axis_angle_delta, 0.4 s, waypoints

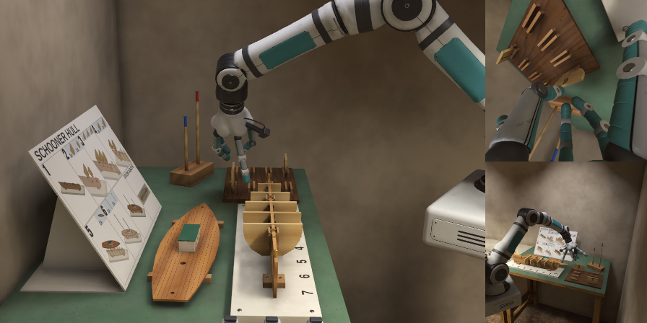R 708 127 126, 27 -36 -89, 80 61 0, 20, tips 0 -18 147, 113 -37 129, 11 14 147, -11 15 147, -108 -35 134. Base. Camera -173 1214 517, 59 -76 -28, -79 -62 1

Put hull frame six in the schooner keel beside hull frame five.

position: 0.0 0.1 -5.4; gripper: 2.0; thumb: 0.0 0.0 -0.1; index: 0.0 0.0 0.0; middle: 0.0 0.0 0.0; ring: 0.0 0.0 0.0; little: -0.3 -0.1 -0.3
